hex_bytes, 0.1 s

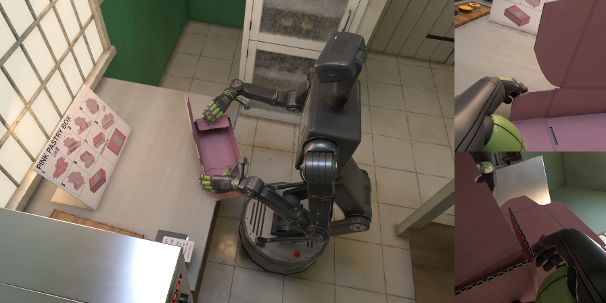R -29 1214 996, -69 53 -49, 0 -69 -73, 56, tips 15 11 124, 22 82 126, 4 82 126, -12 82 121, -28 84 109. L 6 1237 732, -21 65 74, 96 -1 28, 96, tips 15 18 120, 21 -113 121, 4 -113 122, -13 -113 118, -28 -110 98. Base. Camera 2075, 4 83 56, 100 -4 0

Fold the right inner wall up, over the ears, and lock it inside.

8008008008008008006DB8008008008008008008008008008008008008008008007E17E67CF7F583E7F40008008008007FF7E17EE8007DD7EE8007DE7EE8017E27EF800800800
